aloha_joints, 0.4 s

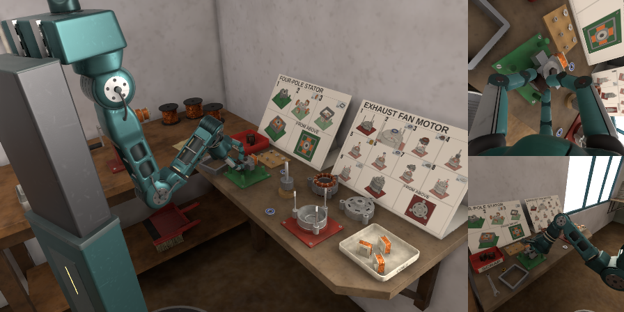R joints 16 2 123 31 -100 67, 494 -72 81, 61 -27 -74, -1 -94 34, 26, tips 0 -27 152, 8 5 145, -24 14 152. Torso joints 680. Base. Camera -423 -743 732, 70 53 -49, 56 -82 -9
[0.275, 0.039, 2.143, 0.547, -1.738, 1.178, 0.18, 0.000, -0.027, 0.152, 0.008, 0.005, 0.145, -0.024, 0.014, 0.152, 0.680, 0.000, 0.000, 0.000]

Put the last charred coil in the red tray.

[0.260, -0.031, 2.248, 0.544, -1.762, 1.208, 0.12, 0.000, -0.021, 0.150, 0.017, 0.010, 0.150, -0.017, 0.010, 0.149, 0.681, 0.000, 0.000, 0.000]
